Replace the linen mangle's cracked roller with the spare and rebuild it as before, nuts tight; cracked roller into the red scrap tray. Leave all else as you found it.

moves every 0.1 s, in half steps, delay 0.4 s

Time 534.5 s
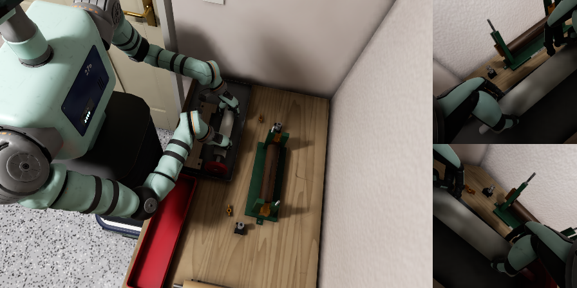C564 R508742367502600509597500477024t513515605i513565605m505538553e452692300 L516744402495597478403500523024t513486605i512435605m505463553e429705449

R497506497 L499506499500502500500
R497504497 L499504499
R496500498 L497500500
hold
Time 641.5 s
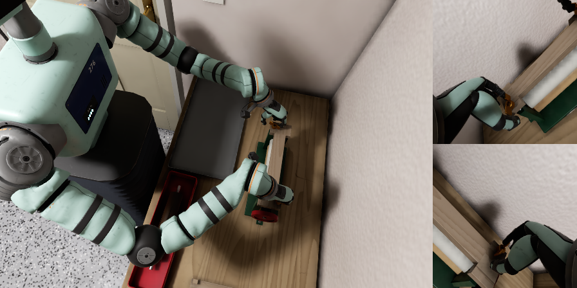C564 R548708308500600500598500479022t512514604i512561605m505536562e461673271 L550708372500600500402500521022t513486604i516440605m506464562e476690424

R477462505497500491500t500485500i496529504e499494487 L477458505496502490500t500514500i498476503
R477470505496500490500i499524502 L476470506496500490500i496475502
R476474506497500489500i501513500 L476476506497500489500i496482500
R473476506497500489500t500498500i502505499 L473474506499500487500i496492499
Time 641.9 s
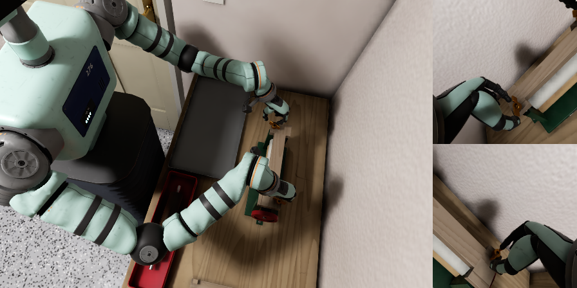C564 R547700310502600500597498478021t512511604i513551602m505537562e463671272 L549700373502600500402502522021t513489604i519448603m506464562e477689425

R473474506497500489500 L473474506497500489500i497497499
R474476505497500489500i501501500 L474476505496500490500
R482484504 L482484504499500493500
R493492501499500499500 L493492501
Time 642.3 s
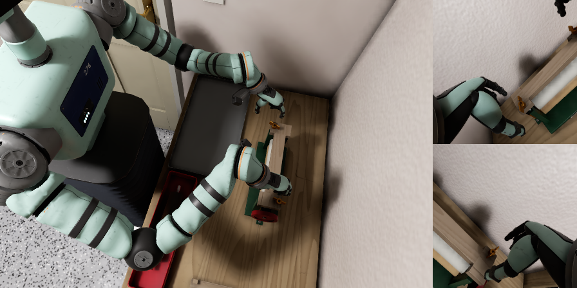C564 R542694311510599498597489478047t512498604i511579606m505537562e460672269 L545694375510599497403511522046t513501604i515421606m506464562e474692428

hold
hold
hold
hold
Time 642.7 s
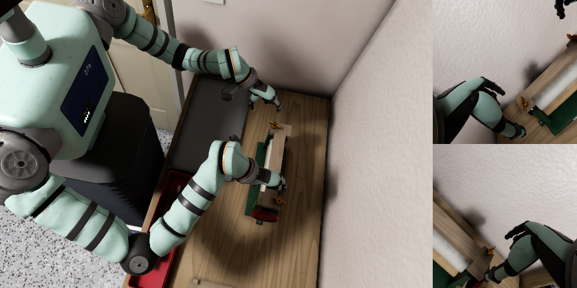C564 R538690312517598496596483478048t512498604i513581605m505537562e459673267 L540690376517598496404518522048t513502604i513420605m506464562e472693429

hold
R496496501
hold
hold
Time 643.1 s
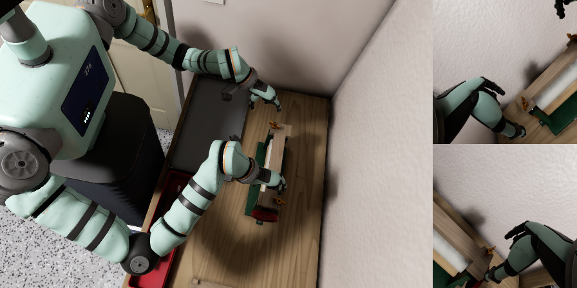C564 R538690312517599496596483478048t512498604i513581605m505537562e459673267 L541690376517598496404517522048t513502604i513420605m506464562e472693429

hold
hold
hold
hold
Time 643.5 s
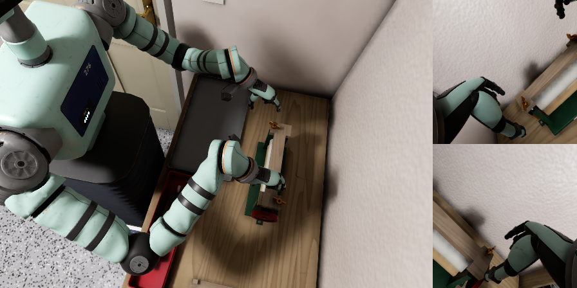C564 R538690313517599496596483478048t512498604i513581605m505537562e459673268 L541690376517598496404517522048t513502604i513420605m506464562e472693429

hold
hold
hold
hold
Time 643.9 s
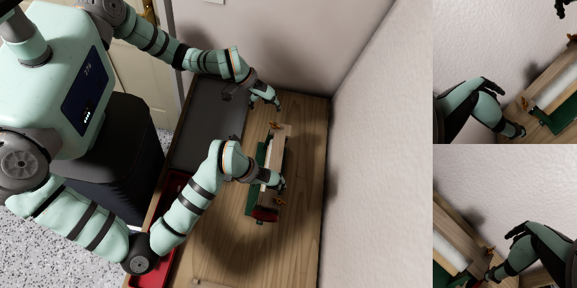C564 R538690313517599496596483478048t512498604i513581605m505537562e459673268 L541690376517598496404517522048t513502604i513420605m506464562e472693429

hold
hold
hold
hold
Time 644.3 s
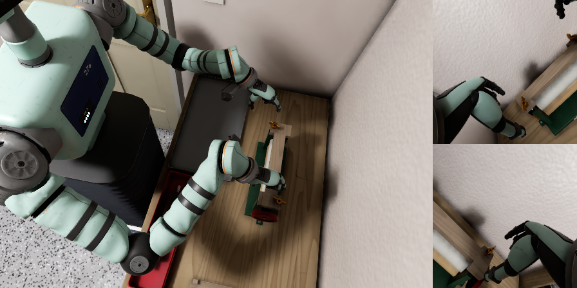C564 R538690313517599496596483478048t512498604i513581605m505537562e459673268 L541690376517598496404517522048t513502604i513420605m506464562e472693429

done
